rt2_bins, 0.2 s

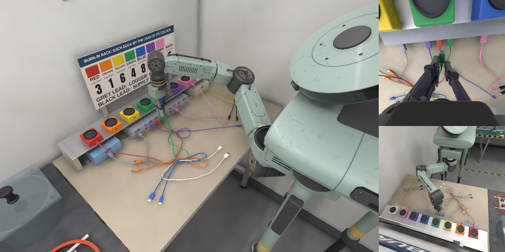R 739 17 966, -1 0 -100, -9 -100 0, 11. Base. Camera 123 525 1582, 49 -56 -67, -76 -66 -1

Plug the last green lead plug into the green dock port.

0 148 132 129 129 129 141 242 128 128 128
